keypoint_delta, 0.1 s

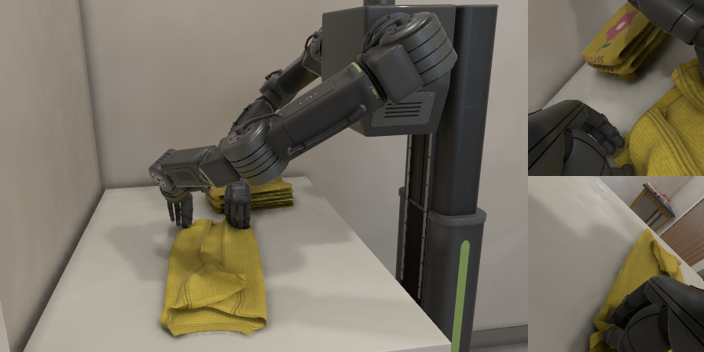R -57 449 1121, 0 100 0, 7 0 -100, 0, tips 13 37 102, 17 50 106, 3 49 105, -11 43 103, -23 43 92. L -202 450 1126, 0 100 3, 2 3 -100, 19, tips 13 -25 103, 17 -56 105, 3 -58 104, -10 -56 103, -24 -57 92. Base. Camera 464, -1 28 96, 100 2 0

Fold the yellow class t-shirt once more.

R500501500t504530481i500477489m501488495r500500500l500500500 L501502498499500520500501482t502481493i500509498m500505500r500502500l500501500 B500500500
